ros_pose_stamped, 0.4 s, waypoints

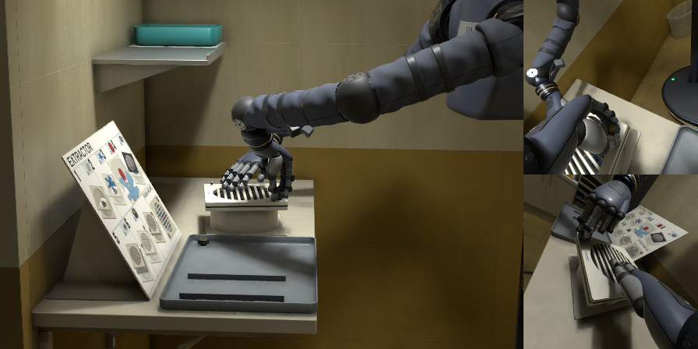R 521 -299 51, 4 20 -98, 61 77 19, 30, tips 56 104 74, 27 143 97, 5 154 101, -18 146 96, -40 123 85. L 490 -134 99, 0 -1 -100, 61 80 -1, 16, tips 15 -31 125, 25 -62 126, 6 -62 125, -10 -42 56, -22 -42 51. Camera 710 1783 563, -9 -97 -21, -100 9 1
right_pose: {position: {x: 0.5208, y: -0.2991, z: 0.0507}, orientation: {x: -0.323, y: -0.941, z: -0.103, w: 0.012}}
right_gripper: {position: 0.0298}
right_thumb: {thumb_x: 0.0558, thumb_y: 0.1039, thumb_z: 0.0744}
right_index: {index_x: 0.0266, index_y: 0.1432, index_z: 0.0970}
right_middle: {middle_x: 0.0048, middle_y: 0.1542, middle_z: 0.1011}
right_ring: {ring_x: -0.0178, ring_y: 0.1462, ring_z: 0.0957}
right_little: {little_x: -0.0399, little_y: 0.1225, little_z: 0.0848}
left_pose: {position: {x: 0.4897, y: -0.1336, z: 0.0991}, orientation: {x: 0.320, y: 0.947, z: -0.006, w: 0.002}}
left_gripper: {position: 0.0157}
left_thumb: {thumb_x: 0.0150, thumb_y: -0.0313, thumb_z: 0.1246}
left_index: {index_x: 0.0249, index_y: -0.0624, index_z: 0.1256}
left_middle: {middle_x: 0.0060, middle_y: -0.0616, middle_z: 0.1251}
left_ring: {ring_x: -0.0100, ring_y: -0.0421, ring_z: 0.0563}
left_little: {little_x: -0.0217, little_y: -0.0418, little_z: 0.0511}

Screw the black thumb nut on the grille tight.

right_pose: {position: {x: 0.5183, y: -0.3000, z: 0.0420}, orientation: {x: -0.329, y: -0.940, z: -0.084, w: 0.025}}
right_gripper: {position: 0.0141}
right_thumb: {thumb_x: 0.0553, thumb_y: 0.1045, thumb_z: 0.0736}
right_index: {index_x: 0.0267, index_y: 0.1429, index_z: 0.0970}
right_middle: {middle_x: 0.0027, middle_y: 0.1397, middle_z: 0.1144}
right_ring: {ring_x: -0.0177, ring_y: 0.1442, ring_z: 0.0988}
right_little: {little_x: -0.0398, little_y: 0.1229, little_z: 0.0855}
left_pose: {position: {x: 0.4895, y: -0.1337, z: 0.0989}, orientation: {x: 0.320, y: 0.947, z: 0.000, w: -0.001}}
left_gripper: {position: 0.0201}
left_thumb: {thumb_x: 0.0149, thumb_y: -0.0286, thumb_z: 0.1248}
left_index: {index_x: 0.0246, index_y: -0.0654, index_z: 0.1257}
left_middle: {middle_x: 0.0060, middle_y: -0.0645, middle_z: 0.1252}
left_ring: {ring_x: -0.0099, ring_y: -0.0415, ring_z: 0.0561}
left_little: {little_x: -0.0209, little_y: -0.0406, little_z: 0.0521}
